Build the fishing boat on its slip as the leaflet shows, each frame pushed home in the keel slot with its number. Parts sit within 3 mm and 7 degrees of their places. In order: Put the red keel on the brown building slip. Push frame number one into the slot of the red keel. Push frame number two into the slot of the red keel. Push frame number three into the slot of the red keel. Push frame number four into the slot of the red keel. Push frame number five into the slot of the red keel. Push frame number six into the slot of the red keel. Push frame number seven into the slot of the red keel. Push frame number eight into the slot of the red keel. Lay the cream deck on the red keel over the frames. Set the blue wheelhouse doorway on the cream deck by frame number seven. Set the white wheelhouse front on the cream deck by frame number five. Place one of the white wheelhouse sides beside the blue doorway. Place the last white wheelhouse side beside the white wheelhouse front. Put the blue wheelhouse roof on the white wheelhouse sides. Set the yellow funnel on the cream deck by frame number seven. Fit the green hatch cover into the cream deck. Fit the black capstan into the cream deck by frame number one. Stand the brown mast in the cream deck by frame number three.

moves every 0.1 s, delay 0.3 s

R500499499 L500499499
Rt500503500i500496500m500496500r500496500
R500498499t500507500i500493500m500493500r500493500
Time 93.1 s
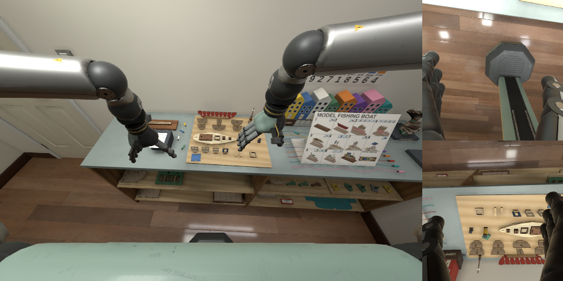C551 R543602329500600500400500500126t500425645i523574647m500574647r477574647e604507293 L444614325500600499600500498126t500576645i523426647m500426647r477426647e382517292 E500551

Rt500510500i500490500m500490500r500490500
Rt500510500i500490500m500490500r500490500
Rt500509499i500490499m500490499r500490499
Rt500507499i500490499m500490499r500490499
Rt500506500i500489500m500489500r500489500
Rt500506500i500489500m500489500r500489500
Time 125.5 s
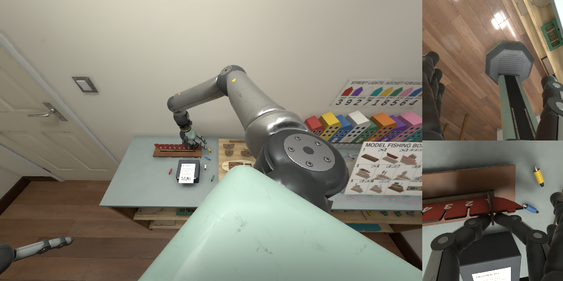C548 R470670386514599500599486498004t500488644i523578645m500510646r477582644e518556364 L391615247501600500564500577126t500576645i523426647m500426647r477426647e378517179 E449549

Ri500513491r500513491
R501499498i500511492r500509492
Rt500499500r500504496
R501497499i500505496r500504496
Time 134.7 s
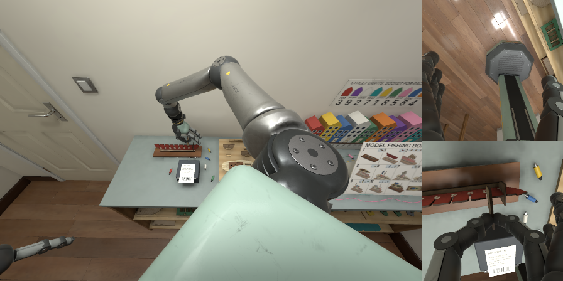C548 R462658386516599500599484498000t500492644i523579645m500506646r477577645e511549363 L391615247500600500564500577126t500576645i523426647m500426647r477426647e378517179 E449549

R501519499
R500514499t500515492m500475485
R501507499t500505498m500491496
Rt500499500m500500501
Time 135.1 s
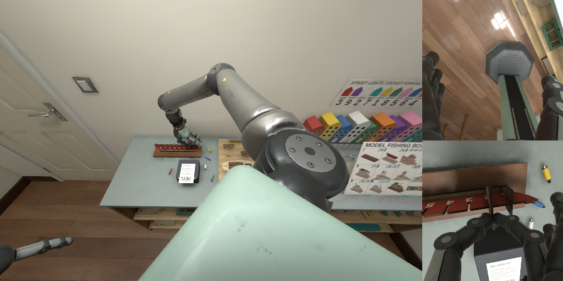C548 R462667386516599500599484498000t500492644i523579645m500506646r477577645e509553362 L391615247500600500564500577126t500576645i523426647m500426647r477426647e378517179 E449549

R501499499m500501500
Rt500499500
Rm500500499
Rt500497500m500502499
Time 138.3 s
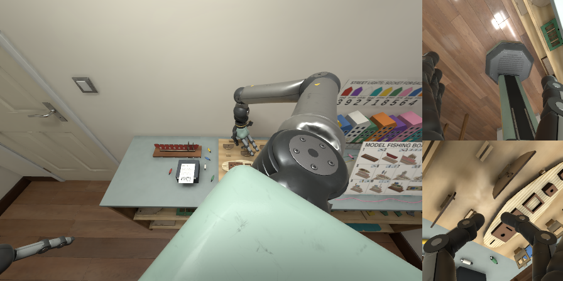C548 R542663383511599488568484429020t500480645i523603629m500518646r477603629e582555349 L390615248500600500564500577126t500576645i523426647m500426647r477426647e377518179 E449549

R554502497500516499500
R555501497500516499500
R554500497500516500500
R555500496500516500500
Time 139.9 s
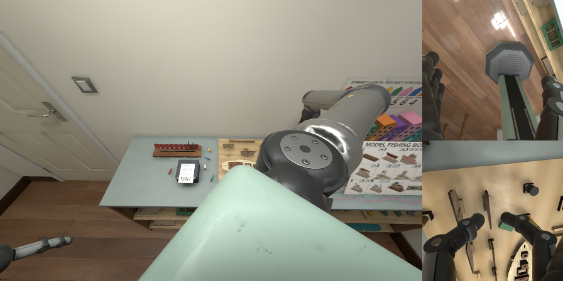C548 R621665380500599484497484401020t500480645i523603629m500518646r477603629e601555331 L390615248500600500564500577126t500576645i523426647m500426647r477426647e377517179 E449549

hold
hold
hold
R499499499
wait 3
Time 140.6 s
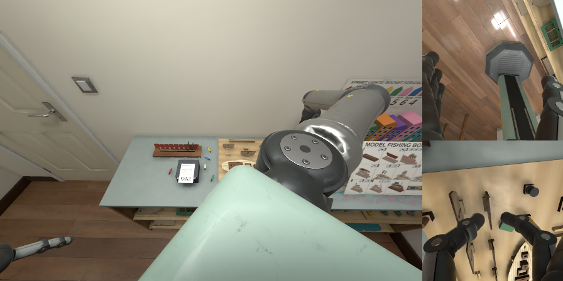C548 R621665380500599484497484401020t500480645i523603629m500518646r477603629e601555331 L390615248500600500564500577126t500576645i523426647m500426647r477426647e377517179 E449549

R500506498
R501514498500501499500t500501500
R501517499t500504500m500496500
R500516500
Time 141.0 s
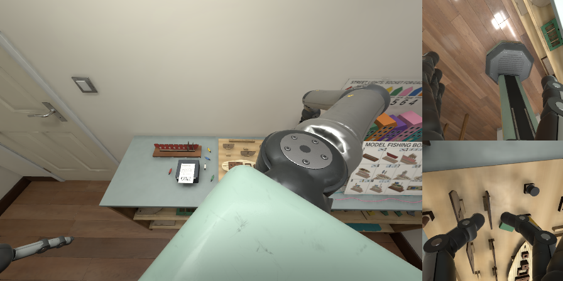C548 R621666380500599484497484401020t500480645i523603629m500518646r477603629e601555331 L390615248500600500564500577126t500576645i523426647m500426647r477426647e377517179 E449549

R500512499t500504500
R500508498500500500500t500504500m500496500
R500504498t500504500m500496500e495499506
Rt500504500
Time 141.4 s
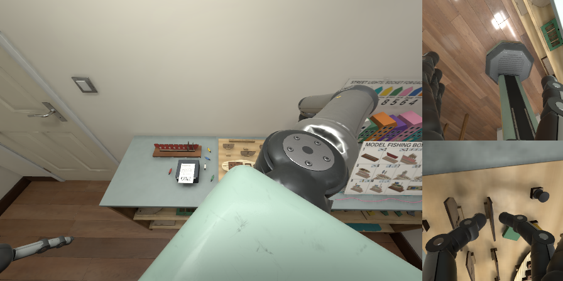C548 R621673380500599483496483401015t500483645i523603629m500516646r477603629e598557334 L390615248500600500564500577126t500576645i523426647m500426647r477426647e377517179 E449549

R500499498t500504500m500496500
Rt500504500m500496500
Rt500504500m500496500
Rt500504500m500496500
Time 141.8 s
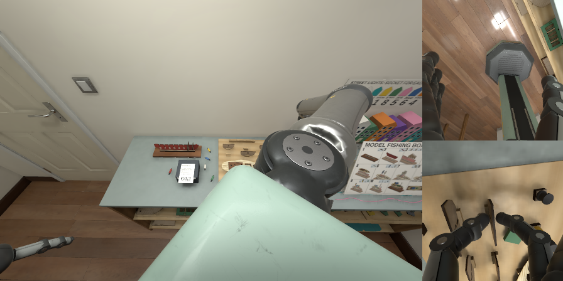C548 R621676380500599483496483402007t500487645i523603629m500512646r477603629e596558336 L390615248500600500564500577126t500576645i523426647m500426647r477426647e377518179 E449549

Rt500500499m500499500
Rt500507496i500498502m500487493r500498501
Rt500515492i500495504m500475486r500495504
Rt500521489i500492506m500469480r500494505
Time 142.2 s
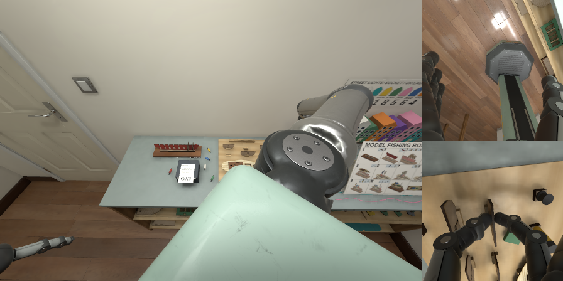C548 R621676380500599483496483401000t500491645i523603629m500509647r477603629e597558336 L390615248500600500564500577126t500576645i523426647m500426647r477426647e377518179 E449549

Ri500493505r500494505
Ri500494505r500494505
Ri500493504r500493505
Ri500493504r500493504
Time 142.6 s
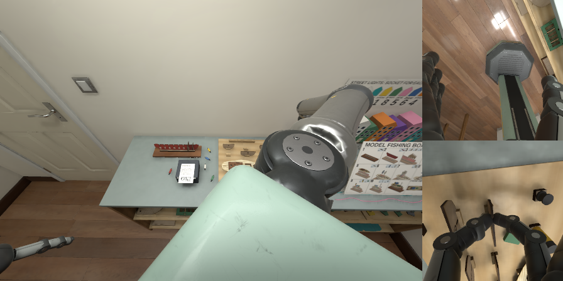C548 R621676380500599483496483401000t500492644i523596634m500506645r477598633e597558336 L390615248500600500564500577126t500576645i523426647m500426647r477426647e377518179 E449549

Ri500493504r500493504
R500498499i500493504r500493504
R500495499i500493504r500493504
R500490499i500493504r500493504
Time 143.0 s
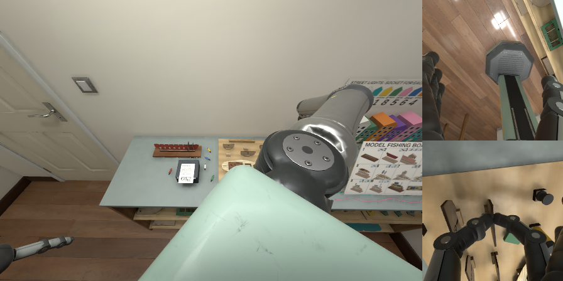C548 R621676380500599483496483401000t500492644i523589639m500506645r477590639e597558336 L390615248500600500564500577126t500576645i523426647m500426647r477426647e377518179 E449549

R500485498i500494503r500494503e503491496
R499482498500499500500
R492481499500497500500
R483481500500496500500
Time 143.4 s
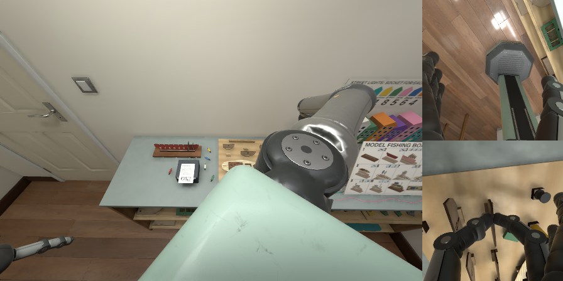C548 R621673380500599483496483401000t500492644i523581644m500506645r477582644e597557335 L390615248500600500564500577126t500576645i523426647m500426647r477426647e377518179 E449549

R475482500500494500500
R468482501500491500500
R462483502500489500500
R458485502499489501500e500499501
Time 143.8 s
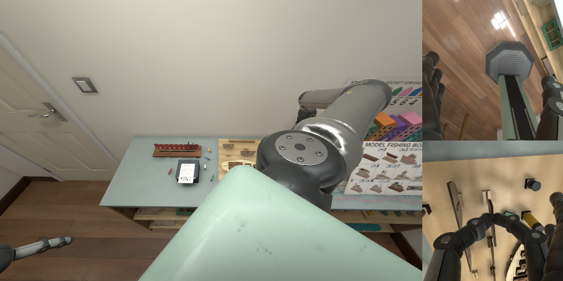C548 R617666380501599483500483401000t500492644i523578645m500506645r477579645e600552332 L390615248500600500564500577126t500576645i523426647m500426647r477426647e377518179 E449549

R454486503499488501500e497498505
R451486503500486500500e491490510
R449488502500486500500e489490513
R446490503500486500500e486497516
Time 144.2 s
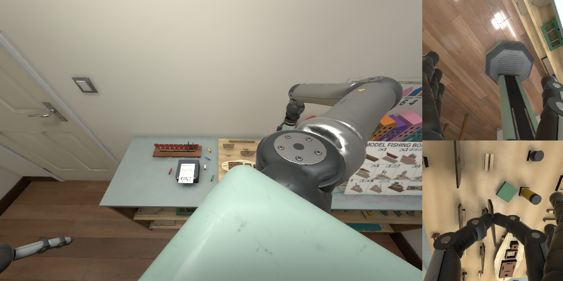C548 R599658382504599484517483403000t500492644i523578645m500506645r477579645e602550330 L390615248500600500564500577126t500576645i523426647m500426647r477426647e377518179 E449549

R447491503500486500500e485501517
R446492503500486500500
R446494503500485500500
R447495503500485500500
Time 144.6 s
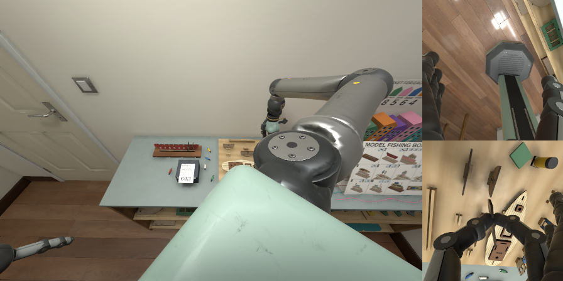C548 R576654384507599485537483409000t500492644i523578645m500506645r477579645e598546335 L390615248500600500564500577126t500576645i523426647m500426647r477426647e377517179 E449549

R447495503499486501500
R448496503499486501500
R457497502500488500500
R467498500500491500500
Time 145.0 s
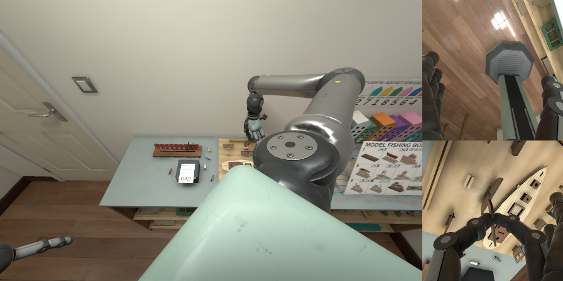C548 R553652385511599487557483419000t500492644i523578645m500506645r477579645e590550343 L390615248500600500564500577126t500576645i523426647m500426647r477426647e377517179 E449549

R472499500500493500500e481505513
R472498501500493500500e479502514
R462497502500490500500e469496517 Le500500501
R451497503500486500500e459493520
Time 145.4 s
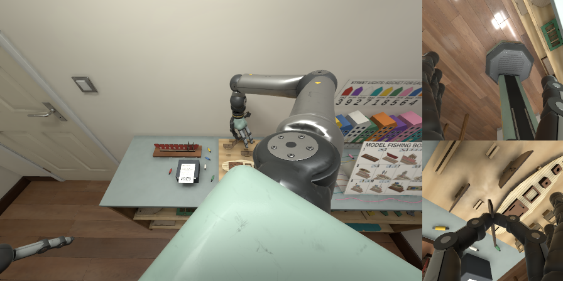C548 R536651386512598488569483430000t500492644i523578645m500506645r477579645e580555351 L390615248500600500564500577126t500576645i523426647m500426647r477426647e378517179 E449549

R443496504501484500500e451489522
R443497503500485500500e447485519
R446498503500485501500e447483514
R447497503501485501500e446488510
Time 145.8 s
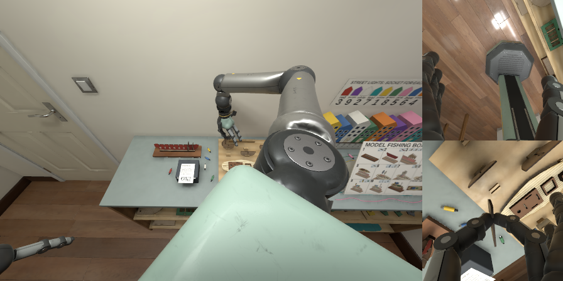C548 R517651388514599490580483443000t500492644i523578645m500506645r477579645e567554358 L390615248500600500564500577126t500576645i523426647m500426647r477426647e377517179 E449549

R448498503501485500500e446495507
R447499502500485500500e442500503
R447500503500486500500e444501500
R450502502500487501500e447503496
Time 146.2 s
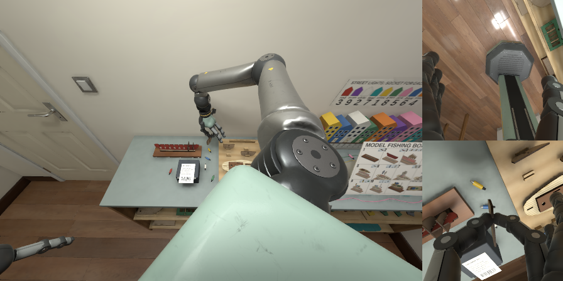C548 R497650390516599493590483460000t500492644i523578645m500506645r477579645e545548364 L391615248500600500564500577126t500576645i523426647m500426647r477426647e378517179 E449549

R453503502500487501500e448502493
R459504502501488500500e452506491
R464505501501490501500e458507488
R471506499501492501500e466507489
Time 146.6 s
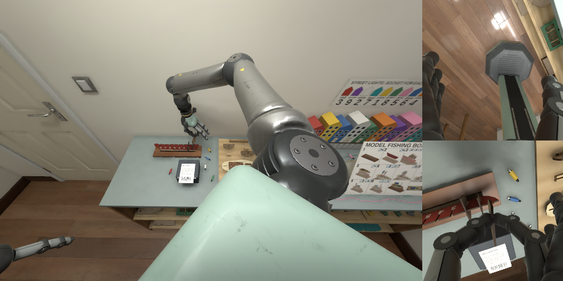C548 R472651392517599496597483483000t500492644i523578645m500506645r477579645e522547364 L391615247500600500564500577126t500576645i523426647m500426647r477426647e378517179 E449549

R481505499501495500500e474508492
R489505499500497500500
hold
R500500499
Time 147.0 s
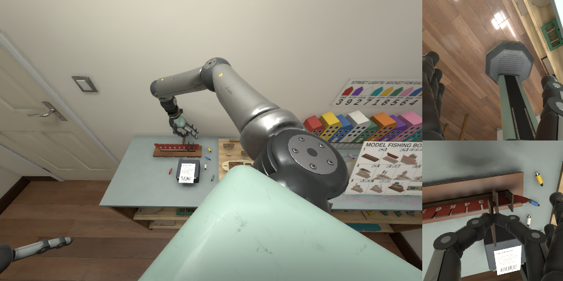C548 R457654393517599500598483496000t500492644i523578645m500506645r477579645e505549361 L391615247500600500564500577126t500576645i523426647m500426647r477426647e379517178 E449549

hold
hold
hold
hold
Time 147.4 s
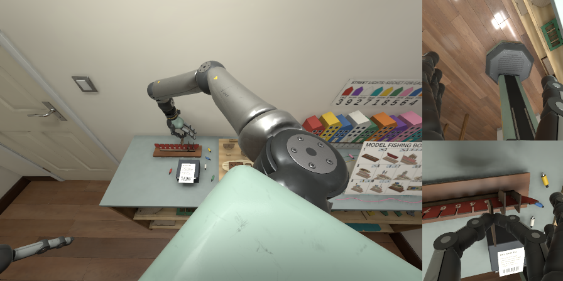C548 R455655393517599499598483498000t500492644i523578645m500506645r477579645e501551359 L391615247500600500564500577126t500576645i523426647m500426647r477426647e378517178 E449549

hold
R502499499
hold
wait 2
R501504498500499502500
